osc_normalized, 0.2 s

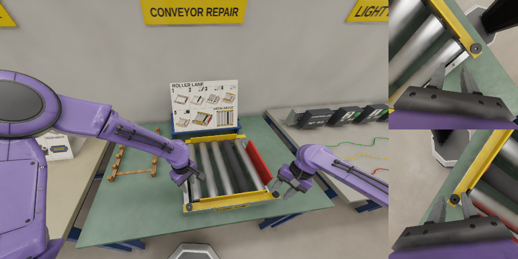R 358 -344 125, -20 19 -96, 60 80 4, 38. L 373 41 127, -10 -15 -98, -74 68 -3, 38. Base. Camera 133 3 685, 72 3 -69, 4 -100 0

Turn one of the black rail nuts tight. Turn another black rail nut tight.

[0.008, 0.000, 0.002, -0.070, -0.139, 0.428, 0.20, -0.253, -0.040, -0.033, 0.113, -0.101, -0.271, 0.19, 0.000, 0.000, 0.000]
